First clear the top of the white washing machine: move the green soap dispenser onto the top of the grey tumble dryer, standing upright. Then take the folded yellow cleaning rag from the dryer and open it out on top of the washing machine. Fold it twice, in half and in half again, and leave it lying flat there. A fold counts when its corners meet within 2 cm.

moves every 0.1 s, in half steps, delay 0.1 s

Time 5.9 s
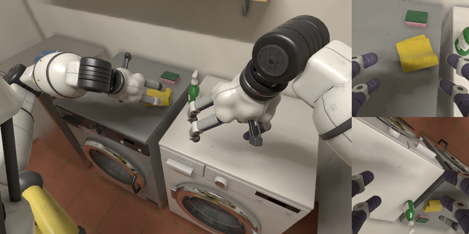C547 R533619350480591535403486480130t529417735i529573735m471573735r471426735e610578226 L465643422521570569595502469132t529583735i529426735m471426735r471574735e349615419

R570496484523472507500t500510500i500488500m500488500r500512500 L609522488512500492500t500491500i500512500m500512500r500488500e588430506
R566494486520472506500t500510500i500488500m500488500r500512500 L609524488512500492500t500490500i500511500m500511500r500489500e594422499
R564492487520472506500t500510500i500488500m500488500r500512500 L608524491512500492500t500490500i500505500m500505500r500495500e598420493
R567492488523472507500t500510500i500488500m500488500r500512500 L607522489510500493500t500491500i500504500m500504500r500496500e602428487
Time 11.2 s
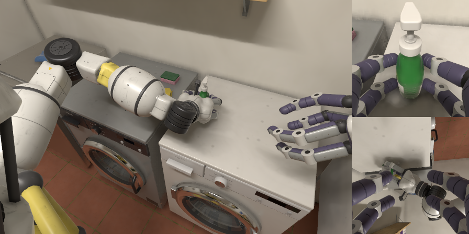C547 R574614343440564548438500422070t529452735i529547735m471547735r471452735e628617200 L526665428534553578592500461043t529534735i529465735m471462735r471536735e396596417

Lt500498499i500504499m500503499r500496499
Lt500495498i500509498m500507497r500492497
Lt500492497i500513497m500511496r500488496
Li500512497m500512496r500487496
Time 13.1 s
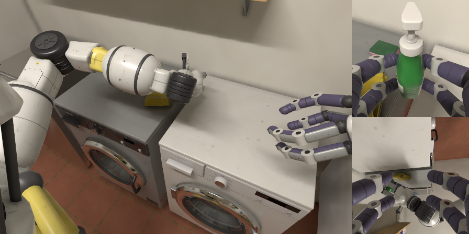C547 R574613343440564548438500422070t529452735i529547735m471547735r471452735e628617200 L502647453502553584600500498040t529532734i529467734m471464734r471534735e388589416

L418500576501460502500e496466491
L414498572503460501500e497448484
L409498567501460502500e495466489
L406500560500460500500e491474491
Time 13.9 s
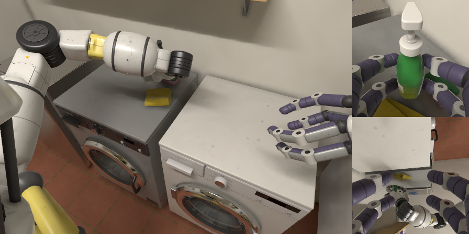C547 R574613342440564548438500422070t529452735i529547735m471547735r471452735e628617199 L463647478457553573586500551040t529532734i529467734m471464734r471534735e383580414

L407508546501460502500e498502501
L420518540501466502500e503490497
L430528534501472502500e503500501
L454550520501484502500e499520507
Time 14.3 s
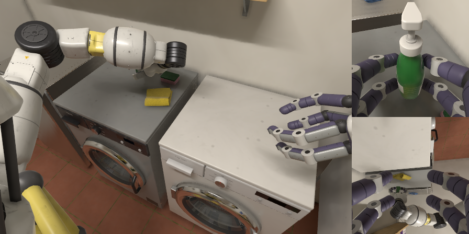C547 R574613342440564548438500422070t529452735i529547735m471547735r471452735e628617199 L444651486441554560571500570040t529532734i529467734m471464734r471534735e382580414

L479564512e500530511
L494560501e504528509
L499542498e505520506
L499522498e503508503
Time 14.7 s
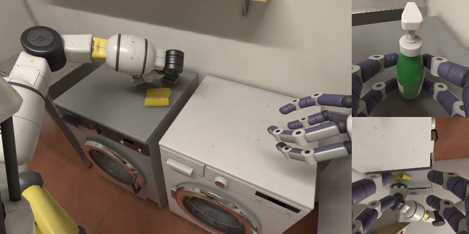C547 R574614343440564548438500422070t529452735i529547735m471547735r471452735e628617200 L442662488438553559569501572040t529532734i529467734m471464734r471534735e382585416

L500506500i500512497
L500498500499500498500
hold
R500500500 L500500500
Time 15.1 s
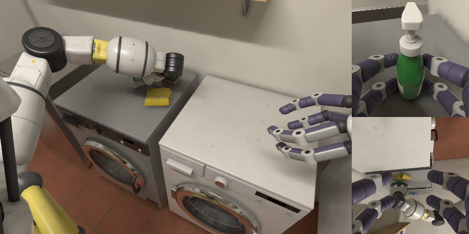C547 R574614343440564548438500422070t529452735i529547735m471547735r471452735e628617199 L441663488439553559569500572040t529532734i529467734m471464734r471534735e382585416

L500504500
L500508500
L500512500
L500512500
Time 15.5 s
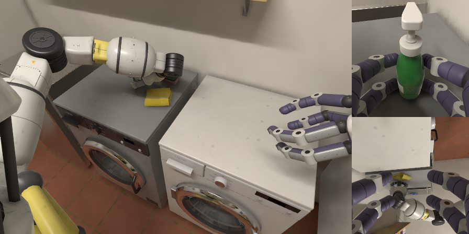C547 R574613343440564548438500422070t529452735i529547735m471547735r471452735e628617199 L441665488439553559569500572040t529532734i529467734m471464734r471534734e382586416

L500498500
L500498500
hold
hold
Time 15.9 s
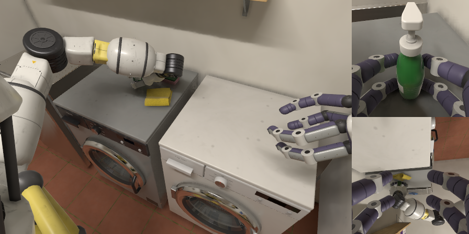C547 R574613343440564548438500422070t529452735i529547735m471547735r471452735e628617200 L442665488439553559569500572040t529532734i529467734m471464734r471534734e382586416

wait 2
L500500500t500495499i500511497m500509498r500490498
Lt500498500i500504499m500504499r500496499
Lt500501500i500499500m500499500r500501500
Lt500503500i500497500m500497500r500503500
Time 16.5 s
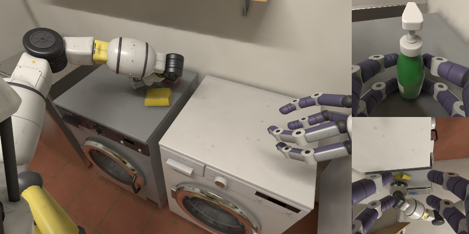C547 R574613343440564548438500422070t529452735i529547735m471547735r471452735e628617199 L442665488439553559569500572042t529533734i529465734m471463734r471536735e382586416

Lt500505500i500495500m500495500r500504500
Lt500515500i500485500m500485500r500514500
Lt500524500i500476500m500478500r500524499
Li500480500m500483500
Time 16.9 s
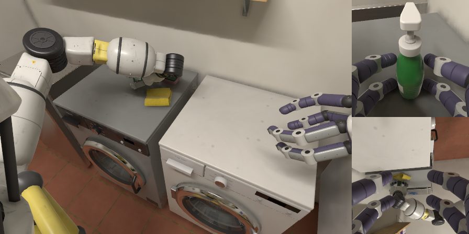C547 R574613343440564548438500422070t529452735i529547735m471547735r471452735e628617199 L442664488439553559569500572070t529548734i529452735m471450735r471548735e382586416

Lr500514499
Lm500497500r500504500
Li500499500r500500501
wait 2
Lr500499500
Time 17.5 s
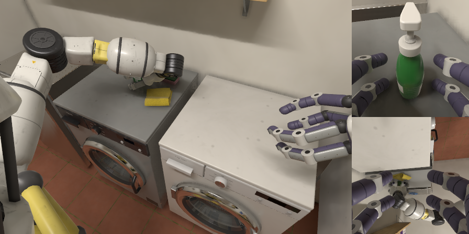C547 R574613343440564548438500422070t529452735i529547735m471547735r471452735e628617199 L442664488439553559569500572093t529559734i529441734m471441735r471560735e382586416

L502500499
L512490488
L527476472
L549458454
L563446441e553462481
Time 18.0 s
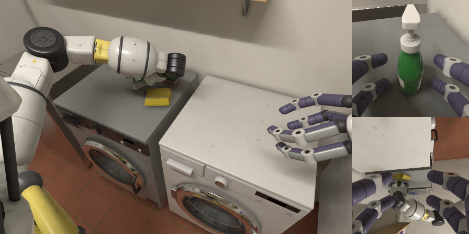C547 R574613343440564548438500422070t529452735i529547735m471547735r471452735e628617200 L446660483439553559570500572093t529559734i529441734m471441735r471560735e386584415

L562446437498496496500e556444473
L551450442495492489500e539446474
L534462454491488480500e514452478
L519474469487484471500e489462485
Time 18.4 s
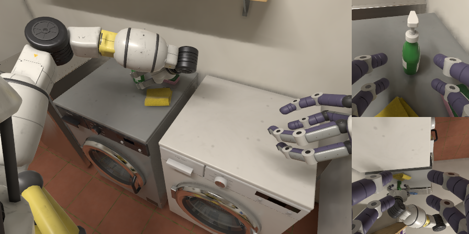C547 R574613343440564548438500422070t529452735i529547735m471547735r471452735e628617200 L458650470441560554566496575093t529559734i529441734m471441735r471560735e393574410

L512480477487482466500e469476494
L507482477486480465500t500497500i500503500m500504500r500496500e457492502
L505486478486480465500t500488500i500512500m500512500r500488500
L503490483484482465500m500512500r500488500
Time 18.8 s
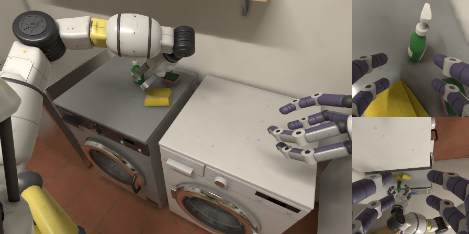C547 R574614342440564548438500422070t529452735i529547735m471547735r471452735e628617199 L460648465450575543555489583086t529555734i529444734m471445735r471556735e386571410

L504492485484482465500t500489500i500512500m500512500r500488500
L505494487486482465500t500499500i500502499m500503499r500497499
L508494488487482466500t500496500i500506499m500507499r500493499
L510496489487482466500t500500501i500501500m500501500r500499500
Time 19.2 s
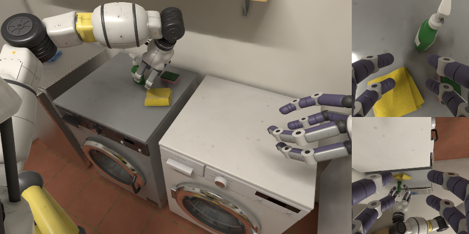C547 R574613343440564548438500422070t529452735i529547735m471547735r471452735e628617199 L462647462466589530541485590067t529547734i529454734m471455734r471546734e376573412

L512500492486482465500t500497500i500505500m500505500r500495500
L514504496486482465500t500498500i500501501m500500501r500499501
L515506500486482465500i500502500m500503500r500497500
L518508501487482466500m500499500r500501500
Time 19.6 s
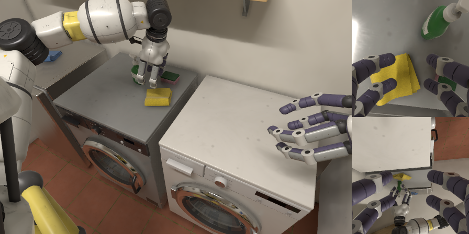C547 R574613343440564548438500422070t529452735i529547735m471547735r471452735e628617199 L466648460485597519526486596061t529543734i529457734m471458735r471542735e366578413

L516508502489484470500r500501500
L512506501489488474500m500499500r500501500e457518502
L509504500493490479500
L507502501494492483500
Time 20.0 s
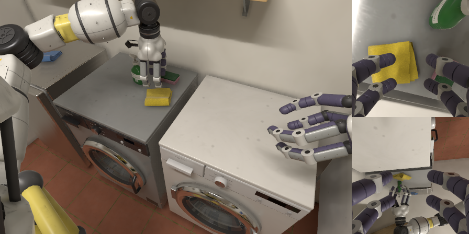C547 R574613343440564548438500422070t529452735i529547735m471547735r471452735e628617199 L469649460501599511514489598060t529543734i529457734m471457734r471543735e358582414

hold
hold
hold
L503514488495502502500
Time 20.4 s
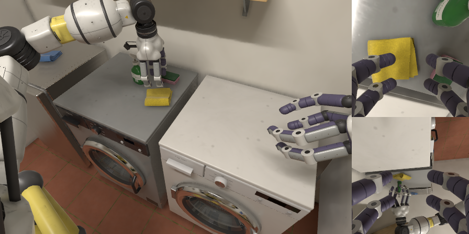C547 R574613343440564548438500422070t529452735i529547735m471547735r471452735e628617200 L470649460505599510512490599060t529543734i529457734m471457734r471543735e356583414

L506530475489502505500
L509550467484504507500
L509560467482504508500
L507560477487504506500
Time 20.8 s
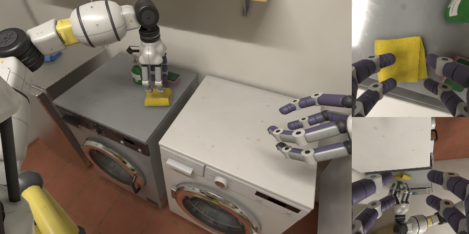C547 R574613342440564548438500422070t529452735i529547735m471547735r471452735e628617200 L471658453501600500514500599060t529543734i529457734m471457734r471543735e360586416

L505558487
L500544496
L499532498
L500518500i500499501
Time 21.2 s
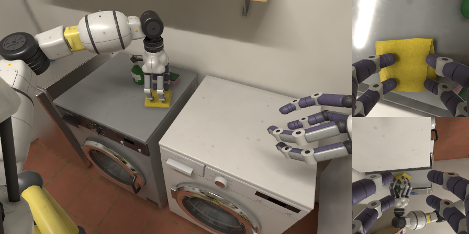C547 R574613342440564548438500422070t529452735i529547735m471547735r471452735e628617200 L472666451499600497515503599059t529543734i529459733m471459734r471543734e361590417

hold
L498514501m500498501
L498514501500498500500
Li500497502m500497502
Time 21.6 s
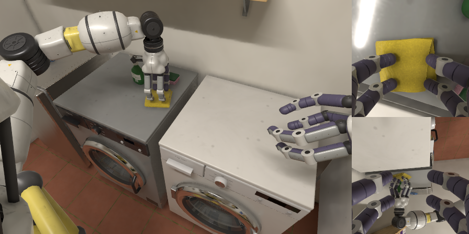C547 R574613342440564548438500422070t529452735i529547735m471547735r471452735e628617199 L472666451500600497515503599059t529543734i529459734m471459734r471543734e361590417

hold
Lm500497502
L500512500
L500510500t500495500i500503501m500503501r500495500
Lt500496500i500504500m500504500
L499508498t500496500i500505500m500505500
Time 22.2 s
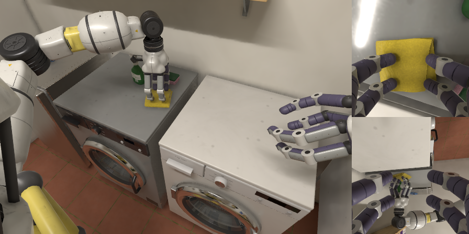C547 R574613342440564548438500422070t529452735i529547735m471547735r471452735e628617200 L472666451499600496515504599056t529541734i529459735m471459735r471541734e361590417

Lt500496500i500506500m500506500r500495500
Lt500496500
L499508503t500495500i500505500m500505500r500495500
Lt500495500i500506500m500506500r500495500
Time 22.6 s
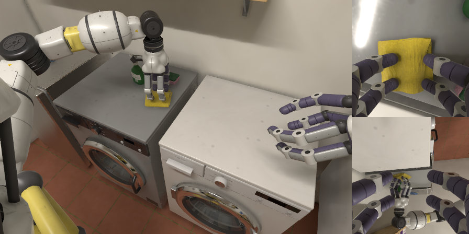C547 R574613342440564548438500422070t529452735i529547735m471547735r471452735e628617200 L472666451499600496514504599047t529536734i529463735m471463735r471536735e361590417

L499508503t500495500r500495500
Lt500495500i500506500m500506500r500495500
L499506503t500495500i500501499m500506499r500494500
Lt500495500m500507499r500494500
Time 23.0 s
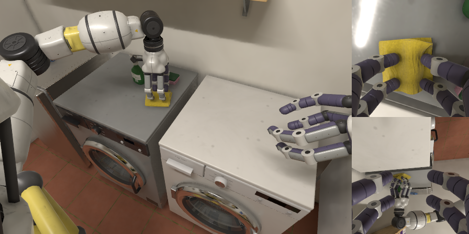C547 R574613342440564548438500422070t529452735i529547735m471547735r471452735e628617200 L472666451500600496514504599040t529531735i529466735m471466735r471532735e361590417

L499508503t500495500m500501499r500494500
Lt500495500r500494500
Lt500495500i500500501r500493499
Lt500494500r500493499
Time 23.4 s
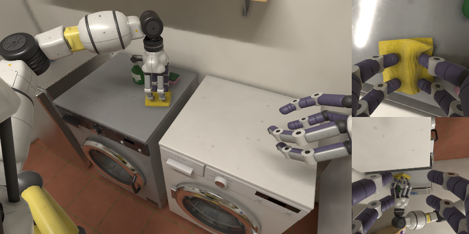C547 R574613342440564548438500422070t529452735i529547735m471547735r471452735e628617200 L472666451500600496514504599036t529526735i529464734m471467734r471527735e361590417

Lt500494500m500499500r500493499
Lt500494500r500494500
Lt500494499i500500499r500495500
L498506501t500494500r500495500
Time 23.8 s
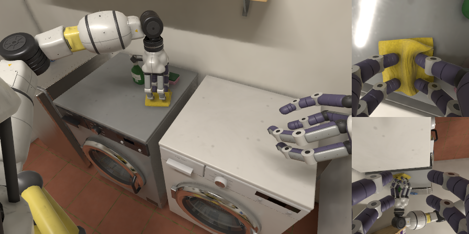C547 R574613342440564548438500422070t529452735i529547735m471547735r471452735e628617200 L472666451500600496514504599029t529519735i529464735m471466734r471519735e361590417

Lt500494500r500494500
Lt500495500r500494500
L498508501t500493499i500499500r500494499
Lt500493499r500494499
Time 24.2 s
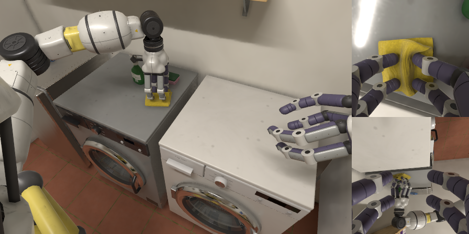C547 R574613342440564548438500422070t529452735i529547735m471547735r471452735e628617200 L472666451500600496514504599025t529514735i529464734m471466734r471514735e361590417

Lt500494500r500494500
Lt500495500
Lt500496500i500499501r500495500
Lt500495498i500505499m500506499r500494497
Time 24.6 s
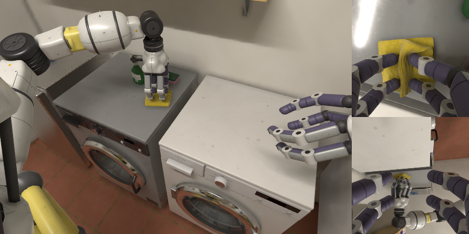C547 R574613342440564548438500422070t529452735i529547735m471547735r471452735e628617200 L472666451500600496514504599018t529507735i529463734m471466734r471508735e361590417

Lt500487494i500519495m500520495r500481491
Lt500480489i500532489m500532489r500471484
Lt500480489i500532488m500531487r500472484
Li500529489m500529488r500472484
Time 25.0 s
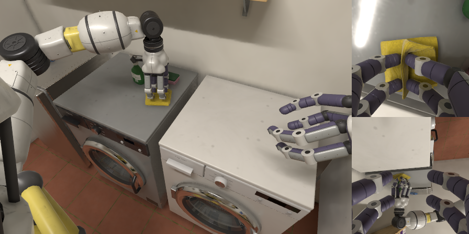C547 R574613343440564548438500422070t529452735i529547735m471547735r471452735e628617200 L472666451500600496514504599003t530500732i529472732m471474732r471501731e361590417

L500506500
hold
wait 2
R487502519501498502500t500510500i500495500m500495500r500505500 L497480497
R470504540504498505500 L495454494
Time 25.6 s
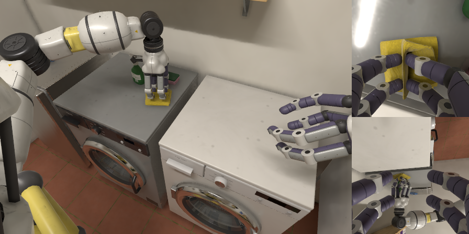C547 R573613343440564548438500422067t529454735i529547735m471547735r471453735e628618200 L472665451499600496514504599003t530500732i529472732m471474732r471501731e361590417

R447508563506496508500t500505500i500495500m500495500r500505500e488514551 L491420484
R436506577507496510500t500503500i500495500m500495500r500505500e483514565 L487402475
R431506586509496509500i500495500m500495500r500505500e478520573 L480392461
R431510590509496511500t500505499i500495499m500495499r500505499e474526579 L472398451
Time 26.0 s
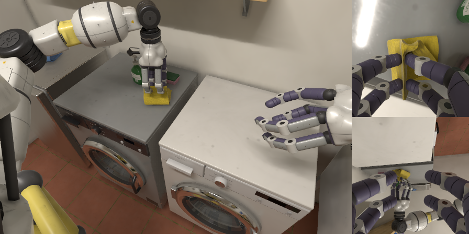C547 R563614356435559548440499420054t529461735i529541735m471541735r471459735e625621214 L470650447500600497514503599002t530500732i529472732m471474732r471501731e358583414

R433508589509496511500t500501500i500498500m500498500r500503500e473524571 L470402443
R432508583509496511500r500501500e471524568 L473404435498502501500
R441506573509498509500e473522558 L485412437498504501500
R452506563508500507500t500499500e476524548 L498416437497508503500
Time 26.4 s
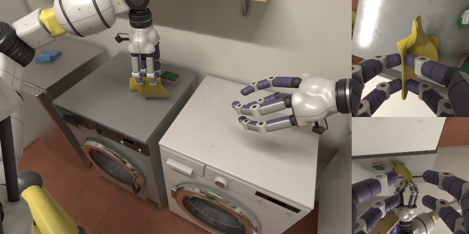C547 R549615373429552547444499417049t529463735i529538735m471538735r471462734e618624229 L464630436501600498515502599002t530500732i529472732m471474732r471501731e353576411

R466506546507500506500e483518532 L511434447500520504500
R475502533507500506500 L522446455500534504500e533468490
R488500516 L526458460500540504500e534456483
L534458463502540504500e537448479
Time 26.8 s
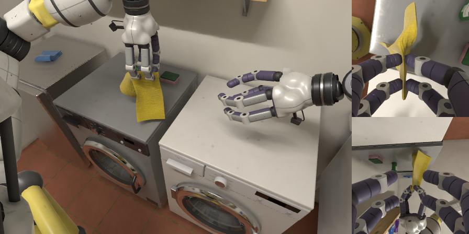C547 R542616382426547548446500416050t529462735i529538735m471538735r471462734e615627235 L467617425499600499531501595002t530500732i529472732m471474732r471501731e358568408

L539460460503540503500e539450478
R501500497500502500500 L541462460503540503500e537448475
L544468461503540503500e540452476
L541468460503538501500
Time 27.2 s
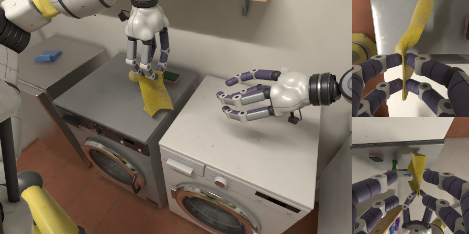C547 R542616382426547549445500417050t529462735i529538735m471538735r471462734e615627235 L474609418497600502557500582002t530500732i529472732m471474732r471501731e366558403

L539474456504538500500
L539476454504540500500e531470482
R500500500 L539482450504540500500e527458472
L537482451503538501500e527466477
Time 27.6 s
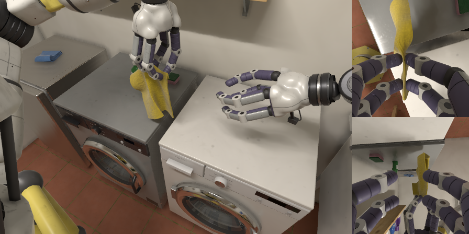C547 R542616382426547549445500416050t529462735i529538735m471538735r471462734e615627235 L484603407496600507580499561002t531500732i529472732m471475732r471501731e373551399

L534490450503538501500e529480487
L534492450503538501500
R500500500 L532496444504540500500
L533496441503540501500
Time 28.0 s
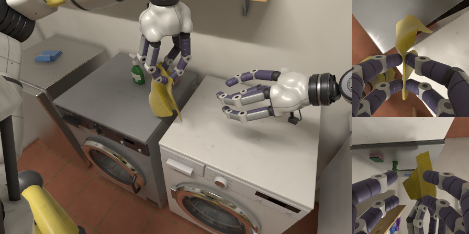C547 R542616382426547549445500416050t529462735i529538735m471538735r471462734e615627235 L490602398497599510592499540002t531500732i529472732m471475732r471501731e379548397

L531500442503538501500
L531500447501536502500
L525502454501532502500e521494493
L522500462500528500500
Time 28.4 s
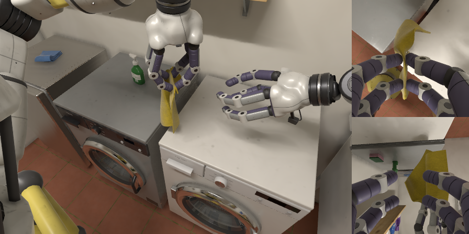C547 R542616382426547549445500417050t529462735i529538735m471538735r471462734e615627235 L496601387498599513599500513002t531500732i529472732m471475732r471501731e386547396

L517500468500522500500
L512500477500516500500
L507500490
L503500497
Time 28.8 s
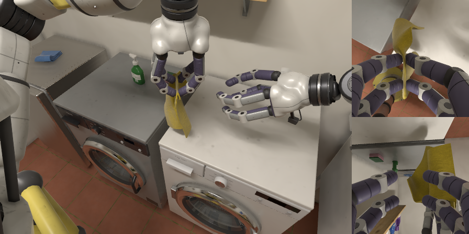C547 R542616382426547549445500417050t529462735i529538735m471538735r471462734e615627235 L500602381500599514600500499002t531500732i529472732m471475732r471501731e388546395

hold
L500500500499500498500
hold
hold
